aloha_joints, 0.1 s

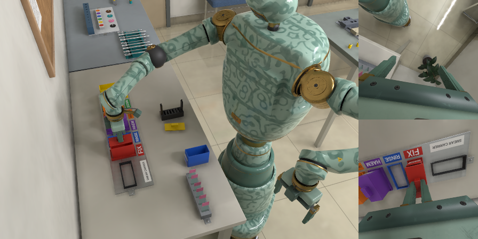R joints 75 21 -70 58 102 -110 85, 594 -187 112, 0 0 -100, 26 97 0, 13. L joints 48 104 -58 137 111 -85 61, 270 410 178, 1 -1 -100, 0 100 -1, 110. Torso joints 368. Base. Camera 823 631 1039, -37 -60 -71, -85 53 0
[0.837, 1.818, -1.018, 2.390, 1.936, -1.485, 1.071, 1.00, 1.308, 0.361, -1.219, 1.019, 1.788, -1.916, 1.480, 0.12, 0.368, 0.000, 0.000, 0.000]

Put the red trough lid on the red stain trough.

[0.837, 1.818, -1.018, 2.390, 1.936, -1.485, 1.072, 1.00, 1.302, 0.369, -1.221, 1.033, 1.776, -1.907, 1.482, 0.08, 0.368, 0.000, 0.000, 0.000]
